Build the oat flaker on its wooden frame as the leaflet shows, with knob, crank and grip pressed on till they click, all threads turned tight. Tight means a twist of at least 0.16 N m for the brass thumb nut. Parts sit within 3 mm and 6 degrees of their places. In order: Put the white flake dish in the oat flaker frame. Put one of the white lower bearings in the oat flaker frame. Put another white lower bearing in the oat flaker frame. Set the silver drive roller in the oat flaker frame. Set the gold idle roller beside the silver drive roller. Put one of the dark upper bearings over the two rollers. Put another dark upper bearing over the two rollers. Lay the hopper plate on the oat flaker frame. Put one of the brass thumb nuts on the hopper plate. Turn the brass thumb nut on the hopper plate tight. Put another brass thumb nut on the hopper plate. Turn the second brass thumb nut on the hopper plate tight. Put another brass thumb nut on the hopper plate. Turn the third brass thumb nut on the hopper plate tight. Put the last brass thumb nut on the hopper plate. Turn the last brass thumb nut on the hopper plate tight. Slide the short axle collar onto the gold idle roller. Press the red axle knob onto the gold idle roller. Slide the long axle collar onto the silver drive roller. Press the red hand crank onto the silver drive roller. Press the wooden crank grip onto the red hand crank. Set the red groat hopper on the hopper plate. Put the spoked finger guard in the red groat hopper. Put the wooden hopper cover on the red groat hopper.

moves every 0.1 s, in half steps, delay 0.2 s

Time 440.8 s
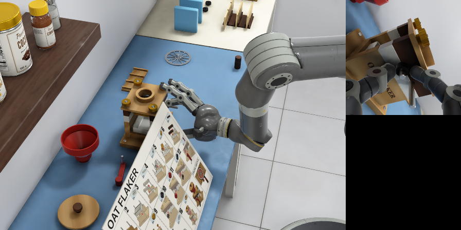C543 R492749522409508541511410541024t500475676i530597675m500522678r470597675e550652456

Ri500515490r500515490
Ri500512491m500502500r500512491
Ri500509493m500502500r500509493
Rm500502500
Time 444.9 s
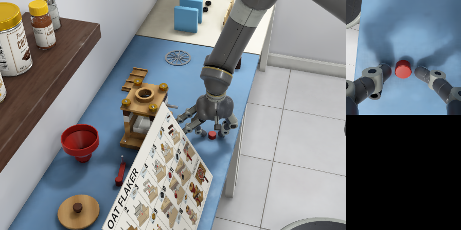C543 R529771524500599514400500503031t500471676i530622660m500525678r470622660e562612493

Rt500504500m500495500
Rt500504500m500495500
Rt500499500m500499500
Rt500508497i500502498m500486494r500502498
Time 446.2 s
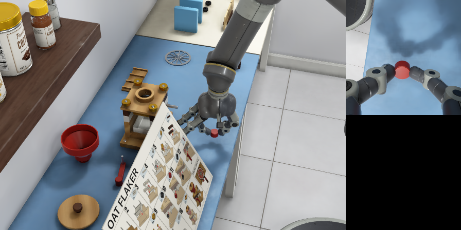C543 R530760516500599514400499503019t500476675i530607670m500518677r470607671e571601484

R490482488508518535500i500494503
R476496496509522547500
R469502503509522551500i500496502r500504497
R464504507510522553500
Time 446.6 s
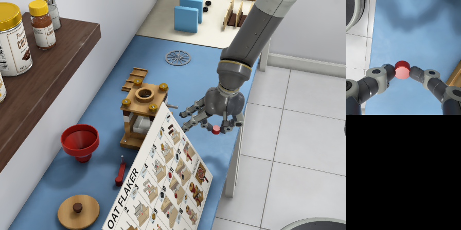C543 R528753511481596520403478513019t500476675i530600674m500518677r470603673e576596475

R463502509509522551500i500497501
R463502509509520551500
R462500510507516552500
R464500511506514553500i500499500
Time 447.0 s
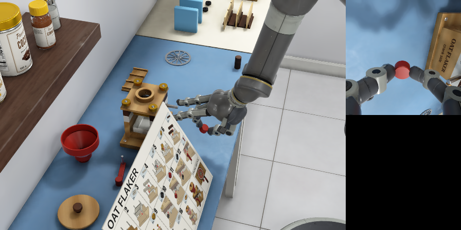C543 R520753513451581532422443526019t500476675i530596676m500518677r470602674e571603468

R464500511504512554500
R464500511501510557500
R464498511497508559500
R465498513494506558500
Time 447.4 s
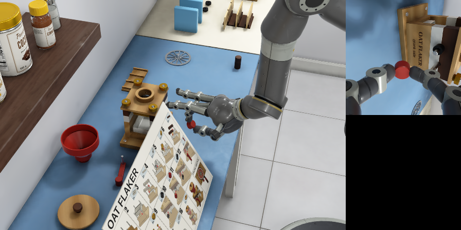C543 R511752515428556540453417531019t500476675i530595676m500518677r470601674e560619465

R468498513493504559500
R471498514492502558500
R477498512492498548500
R483498511495498534500
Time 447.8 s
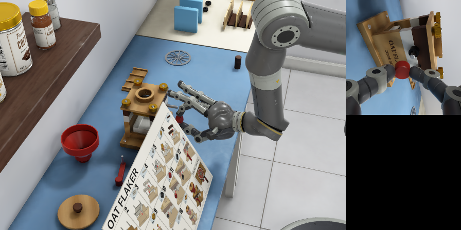C543 R503750518412523542493407537019t500476675i530595676m500518677r470601674e550641467

R492500505497498518500
hold
hold
R501502502501500502500
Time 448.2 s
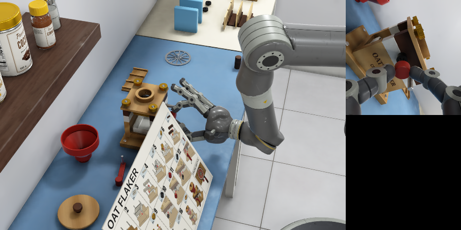C543 R500749519409507541512409541019t500476675i530595676m500518677r470601674e547650468

hold
hold
R489500505500498500500
R479500508
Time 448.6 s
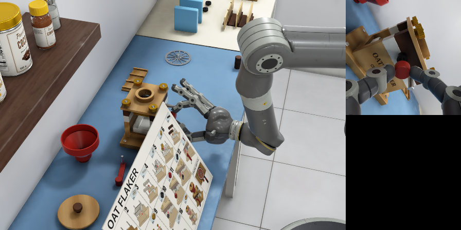C543 R500749519409506541512409540019t500476675i530595676m500518677r470601674e547651468

R479500508501498502500
R484500505
R492500503
hold
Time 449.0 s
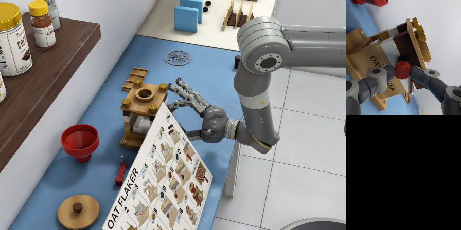C543 R496749521408505539512409540019t500476675i530595676m500518677r470601674e547651469

hold
R475500506
R456500514
R478498507t500523490m500467484
